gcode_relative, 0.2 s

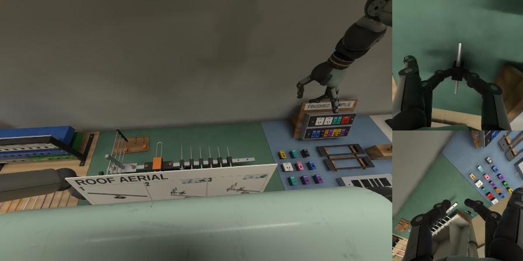R 511 -478 414, -1 0 -100, -66 -75 0, 26, tips 0 -23 145, 23 101 130, 0 21 146, -23 102 129. L 250 424 37, 0 7 -100, 7 -99 -7, 15, tips 0 17 144, 23 -85 142, 0 -16 146, -23 -83 143. Base. Camera 123 -5 847, 52 -4 -85, -7 -100 0

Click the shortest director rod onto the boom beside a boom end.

T1 G91 G1 X0.0 Y0.0 Z0.0 A0.0 B0.0 C0.0 S26.3
T2 G91 G1 X3.0 Y2.2 Z15.0 A0.0 B0.0 C0.0 S0.4
T2 M100 (middle) 0.0 0.0 -1.0
T2 M100 (ring) 0.0 1.3 0.9
